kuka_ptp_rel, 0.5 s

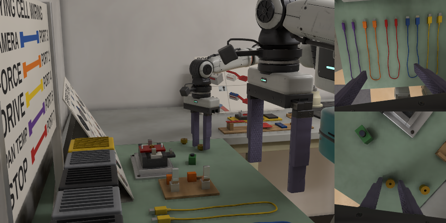R joints 77 81 -86 109 86 -82 -6, 390 -422 21, 0 0 -100, 56 -83 0, 42. L joints 103 58 -84 120 -75 101 -107, 373 240 181, 0 0 -100, 17 -99 0, 128. Torso joints 330. Base. Camera 596 852 420, -7 -97 -21, -100 8 -2

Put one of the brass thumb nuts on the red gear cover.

R: PTP_REL {A1 -0.01, A2 -0.04, A3 0.00, A4 -0.11, A5 0.04, A6 -0.01, A7 -0.08}
R: GRIP(11.8)
